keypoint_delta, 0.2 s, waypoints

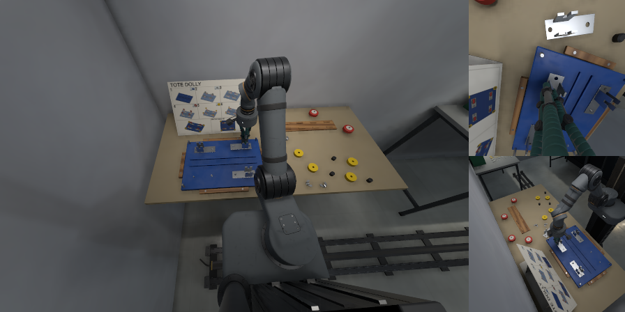R 59 666 562, 0 100 -3, 89 -1 -45, 9. Base. Camera 734, 0 83 56, 100 0 0

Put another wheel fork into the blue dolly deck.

R500508500509499496492499504 B500500500
